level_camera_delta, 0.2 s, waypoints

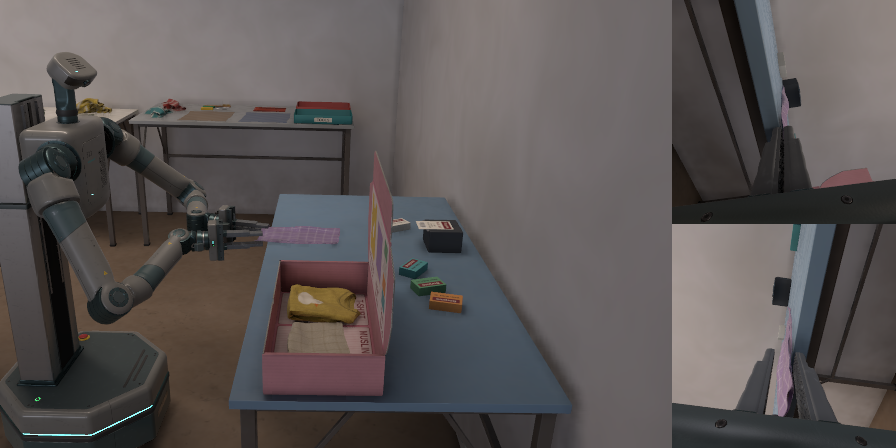R -238 741 1859, 98 0 18, 0 100 1, 26. L -230 748 1983, 98 0 -17, 0 -100 -1, 2. Base. Camera 752, 1 34 94, 100 -3 0

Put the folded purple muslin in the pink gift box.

R500500497499500500500 L500500500500500500498
